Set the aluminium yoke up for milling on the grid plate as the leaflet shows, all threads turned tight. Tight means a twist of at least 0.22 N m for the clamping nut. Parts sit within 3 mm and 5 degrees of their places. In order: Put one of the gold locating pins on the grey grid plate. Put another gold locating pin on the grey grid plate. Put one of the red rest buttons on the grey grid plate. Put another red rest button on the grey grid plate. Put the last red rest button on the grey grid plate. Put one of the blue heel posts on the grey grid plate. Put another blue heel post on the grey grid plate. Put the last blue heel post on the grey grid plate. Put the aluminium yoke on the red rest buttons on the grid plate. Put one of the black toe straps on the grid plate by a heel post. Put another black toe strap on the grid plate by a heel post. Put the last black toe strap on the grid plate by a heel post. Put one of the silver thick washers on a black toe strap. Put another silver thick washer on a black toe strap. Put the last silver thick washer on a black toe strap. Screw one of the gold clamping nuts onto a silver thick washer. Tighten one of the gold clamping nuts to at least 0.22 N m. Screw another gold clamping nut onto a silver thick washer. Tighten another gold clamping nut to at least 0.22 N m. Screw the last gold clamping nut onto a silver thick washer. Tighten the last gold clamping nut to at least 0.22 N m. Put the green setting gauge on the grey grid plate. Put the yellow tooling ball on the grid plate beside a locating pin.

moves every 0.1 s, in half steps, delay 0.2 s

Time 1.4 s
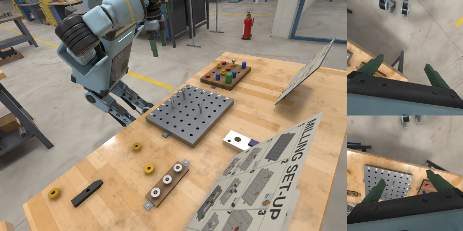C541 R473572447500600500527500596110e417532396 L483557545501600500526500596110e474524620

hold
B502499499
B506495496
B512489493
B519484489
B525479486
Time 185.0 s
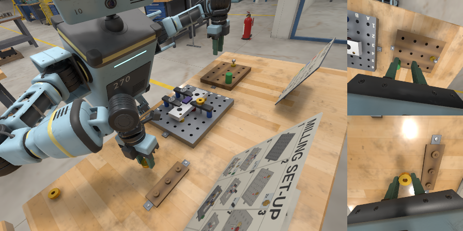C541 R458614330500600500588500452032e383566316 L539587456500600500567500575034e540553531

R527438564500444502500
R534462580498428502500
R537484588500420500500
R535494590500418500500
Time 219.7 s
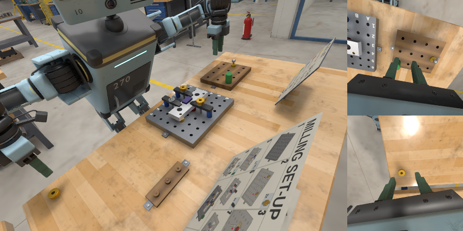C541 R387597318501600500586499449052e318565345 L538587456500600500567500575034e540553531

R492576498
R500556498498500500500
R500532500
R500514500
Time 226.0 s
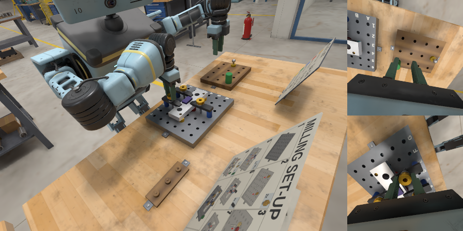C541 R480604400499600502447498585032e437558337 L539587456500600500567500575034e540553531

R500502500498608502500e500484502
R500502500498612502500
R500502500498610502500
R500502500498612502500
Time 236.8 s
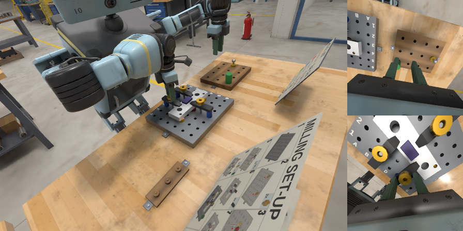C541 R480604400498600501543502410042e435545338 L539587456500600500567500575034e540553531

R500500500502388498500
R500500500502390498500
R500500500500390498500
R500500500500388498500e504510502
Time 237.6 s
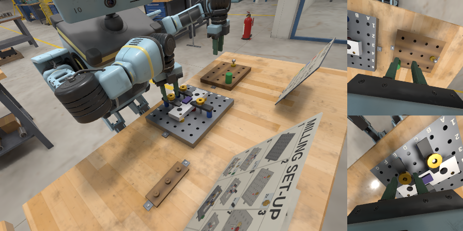C541 R480604400499600501584500554042e436552337 L539587456500600500567500575034e539552531

R500500502502390498500e502510500
R500500502502388498500
R500500500500404498500
R500500500500436500500
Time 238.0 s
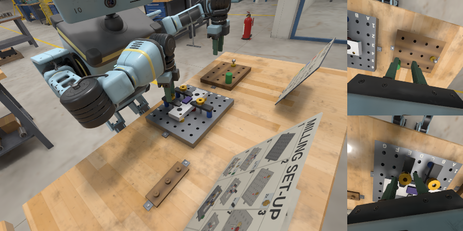C541 R480604400499600501516499599042e437556337 L539587456500600500567500575034e540553531

R500500500500466500479
hold
R500500500500498500500
hold
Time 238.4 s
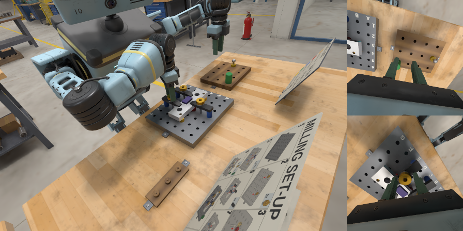C541 R480604400498600501464498593038e437558337 L539587456500600500567500575034e540553531

R500500500500526500500
R500500500500572502500e498488500
R500500500500602502500
R500500500498612502500
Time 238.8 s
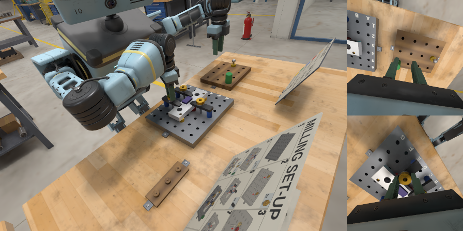C541 R480604400499600501471499596032e437558337 L539587456500600500567500575034e540553531

R500500500498616502500
R500500500498614502500e498484500
R500500500498614502500
R500500500498614504500
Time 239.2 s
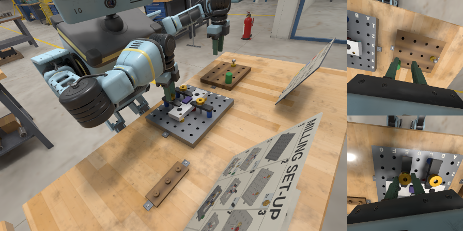C541 R480604400499600502550499587032e437555337 L539587456500600500567500575034e540553531

R500500500498614504500e498478502
R500500500498614504500
R500500500498614504500
R500500500498614504500
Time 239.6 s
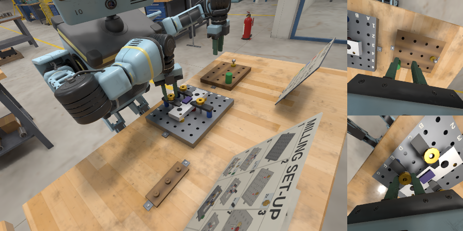C541 R480604400499600502599500517032e436551337 L539587456500600500567500575034e540553531

R500500500498612504500e498476504
R500502500500616504500
R500502500500614502500
R500502500500614502500
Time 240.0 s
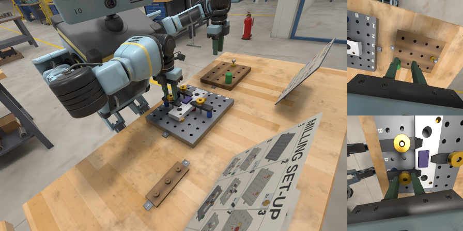C541 R480604400499600501577501436032e435547338 L539587456500600500567500575034e540553531

R500502500500616504500
R500502500498616504500e498476506
R500502500498614502500
R500502500498614502500e496470508
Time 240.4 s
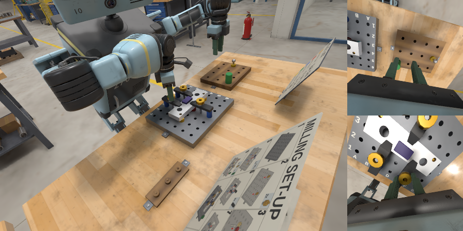C541 R480604400499600501500501400032e435543338 L539587456500600500567500575034e540553531

R500502498498614504500
R500502498498614504500
R498502498496614504500
R498502498496614504500
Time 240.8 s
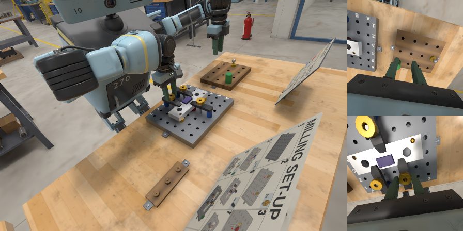C541 R480604400499600502424501435032e434537340 L539587456500600500567500575034e540553531

R498502498498588504500
R498502498498542504500
hold
hold
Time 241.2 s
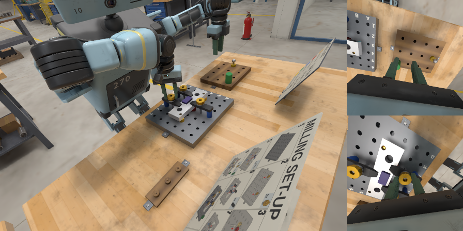C541 R480604400500600502400500509032e433532342 L539587457500600500567500575034e540553531

R498502498500500502510
hold
R500500500
hold
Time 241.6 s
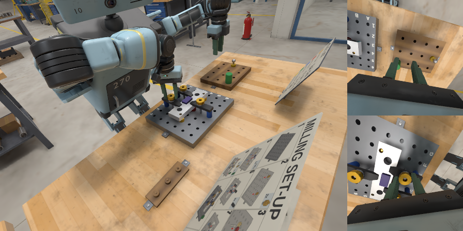C541 R480605400499600502401499514041e433531342 L539587456500600500567500575034e540553531

R502500502500492500500e502496504
R500500500500452500500e502504500
R500498500500410500500
R500500500502392498500
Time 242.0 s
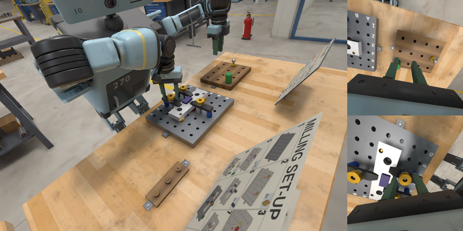C541 R480605400499600502401499512042e433531342 L539587456500600500567500575034e540553531

R500500500502390498500
R500500500502390498500
R500500500502390498500e504524494
R500500500502388498500
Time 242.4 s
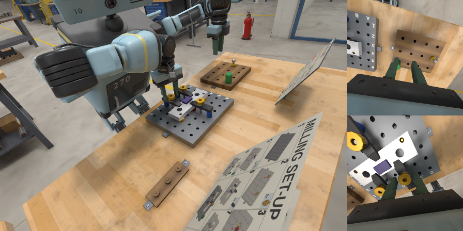C541 R480605400499600501420500440042e434537340 L539587456500600500567500575034e540553531

R500500500500388498500
R500500500500390498500e504520496
R500500500502390498500
R500500500502388500500
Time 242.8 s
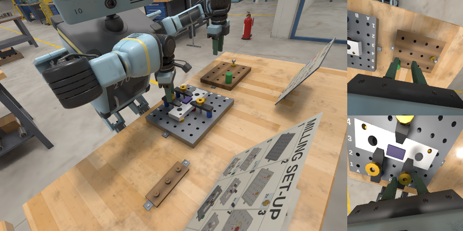C541 R480605400499600501492501400042e435543339 L539587456500600500567500575034e540553531

R500500500502390500500e504518498
R500500500502390498500
R500500500502390498500
R500500500502390498500e502516498
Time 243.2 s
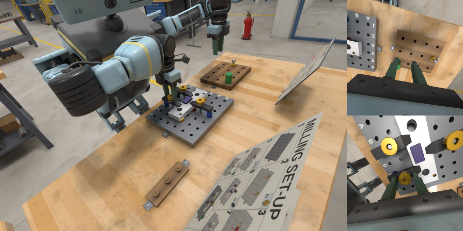C541 R480605400498600501569502428042e436547338 L539587456500600500567500575034e540553531

R502500500502388498500
R500500500500390498500
R500500500500388498500e502514498
R500500500502388498500
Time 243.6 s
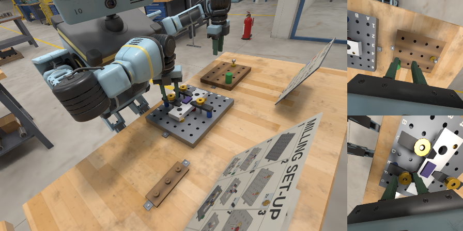C541 R480605400498600502600502504042e436551337 L539587456500600500567500575034e540553531

R500500500502388500500
R500500500500390498500e502512500
R500500500500390498500
R500500500502390500500
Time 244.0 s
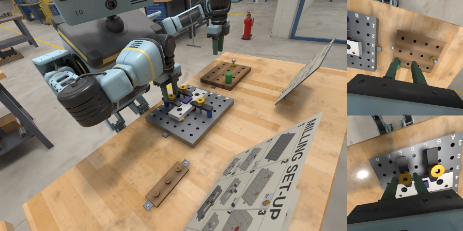C541 R480605400498600502562500578042e437555337 L539587456500600500567500575034e540553531

R500502502502394500500e502510500
R500500500500420498500
R500500500500452498479
R500500500500478500500
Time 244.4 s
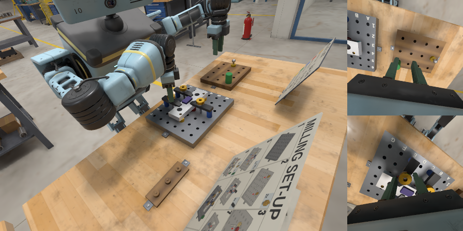C541 R480605400498600502485498599042e437558337 L539587456500600500567500575034e540553531

hold
hold
R500500500500508500500
R500500500500548500500
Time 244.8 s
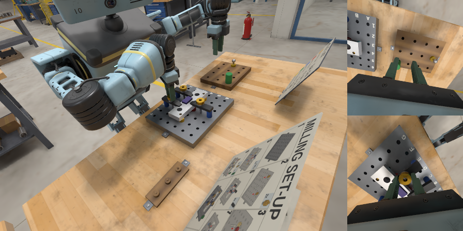C541 R480605400499600501463498593032e437558337 L539587456500600500567500575034e540553531

R500500500500592502500
R500500500498610502500
R500500500498612502500e498484500
R500500500498614502500
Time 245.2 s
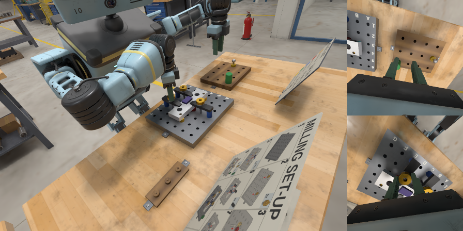C541 R480605400499600501498498600032e437557337 L539587456500600500567500575034e540553531

R500500500498614502500
R500500500498614504500e498482500
R500500500498614504500
R500500500498616504500
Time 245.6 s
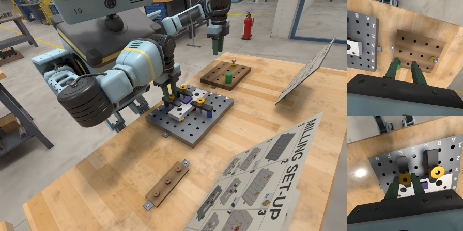C541 R480605400499600502575499566032e436555337 L539587456500600500567500575034e540553531

R500500500498614504500
R500500500498614504500e498474504
R500500500498614504500
R500500500500614504500
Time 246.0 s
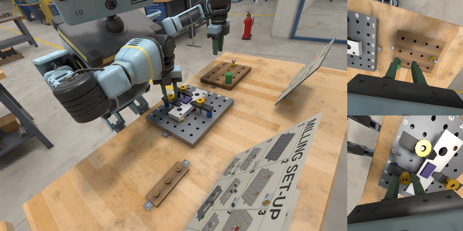C541 R480605400499600502599501485032e436551337 L539587456500600500567500575034e540553531

R500500500500614504500
R500500500500614502500
R500500500500614502500
R500500500498614502500e498476506
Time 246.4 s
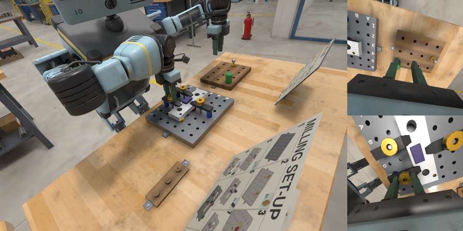C541 R480605400499600501552501415032e435546338 L539587456500600500567500575034e540553531

R500500500498614504500
R500500500498614504500
R500502500498612502500e496470508
R500502498498614502500
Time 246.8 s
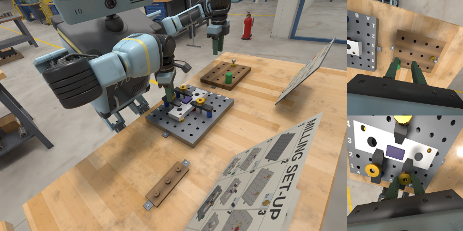C541 R480605400499600502468501405032e435541339 L539587456500600500567500575034e540553531

R498502498496614504500
R498502498496614504500
R498502498498606504500
R498502498498566504500
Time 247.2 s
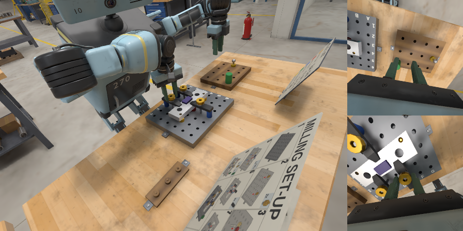C541 R480605400499600502407500463032e433536340 L538587456500600500567500575034e540553531

hold
hold
hold
R498500498500500502510
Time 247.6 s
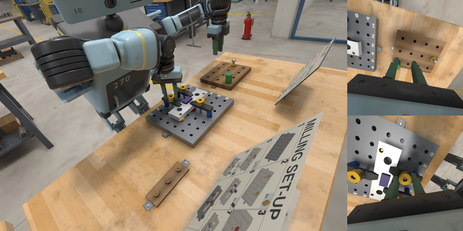C541 R480605400500600501401500513032e433532342 L539587457500600500567500575034e540553531

hold
R500500500
hold
R500500502500474502500
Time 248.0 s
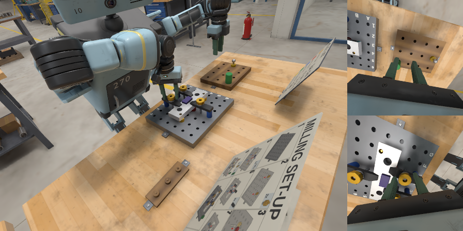C541 R480605400499600501401499514042e433532342 L539587456500600500567500575034e540553531

R500500500500428500500e504514496
R500500500502398498500
R500500500502392498500
R500500500502390498500
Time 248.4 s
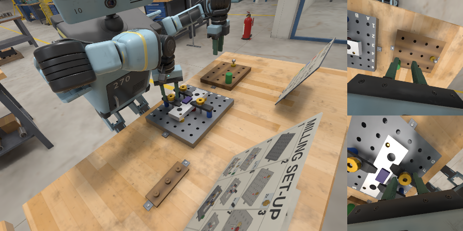C541 R480605400499600501402499478042e433534342 L539587456500600500567500575034e540553531

R500500500502388498500e504524494
R500500500500388498500
R500500500500390498500
R500500500502390498500
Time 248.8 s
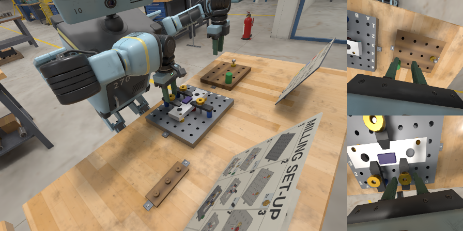C541 R480605400499600501452501412042e434540339 L539587456500600500567500575034e540553531

R500500498502390500500e502518496
R500500500502388500500
R500500502502390498500
R500500500502388498500
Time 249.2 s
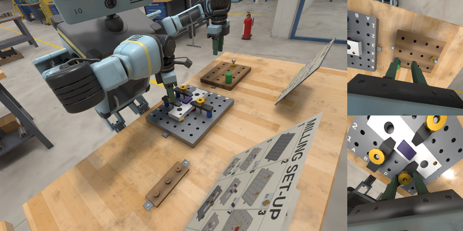C541 R480605400498600501533502406042e435545338 L539587456500600500567500575034e540553531

R500500500502388498500e502514498
R500500500502390498500
R500500500502390498500
R500502500500390498500
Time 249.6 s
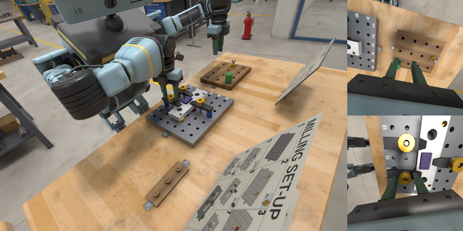C541 R480605400498600501593502464042e436549337 L539587456500600500567500575034e540553531

R502500500500388498500e504514500
R500500500502390498500
R500498500502390500500
R500498500500388498500e502510500
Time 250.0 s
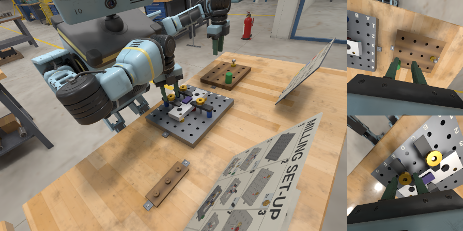C541 R480605400499600501589501546042e436553337 L539587456500600500567500575034e540553531

R500502500500388498500
R500502500502390500500
R500500500502390500500e502512500
R500500500500406498500
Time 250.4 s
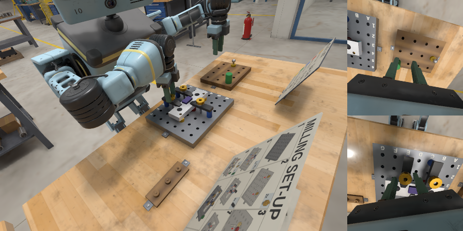C541 R480605400498600501524499597042e437556337 L539587456500600500567500575034e540553531

R500500500500436498500
R500500502500466500479
R500500500500486500500
hold
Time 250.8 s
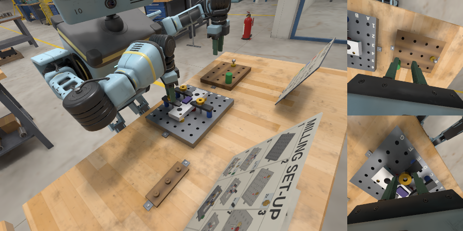C541 R480605400499600501465498594042e437559337 L539587456500600500567500575034e540553531

hold
R500500500500526500500
R500500500500570500500e498488500
R500500500500600502500
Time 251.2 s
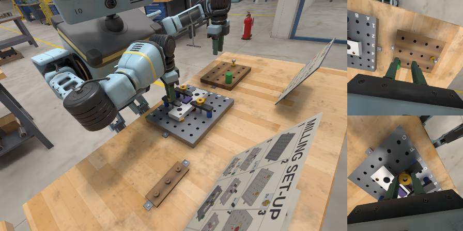C541 R480605400499600501464499593032e437559337 L539587456500600500567500575034e540553531

R500500500500608502500
R500500500498608502500
R500500500498608502500
R500500500498608502500e498478502
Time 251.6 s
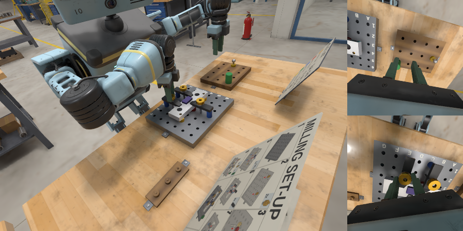C541 R480605400499600502536499593032e437557337 L539587456500600500567500575034e540553531

R500500500498608504500
R500500500498610504500
R500500500498610504500
R500500500498608504500
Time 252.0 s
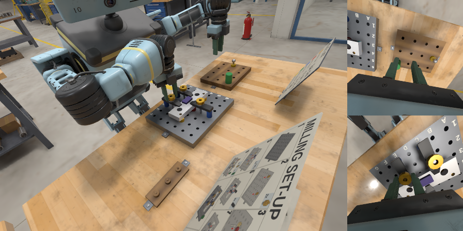C541 R480605400499600502593500536032e436553337 L539587456500600500567500575034e539552531

R500500500498608504500e498480504 Le500502500
R500500500498608504500
R500500500500610504500
R500500500500610502500
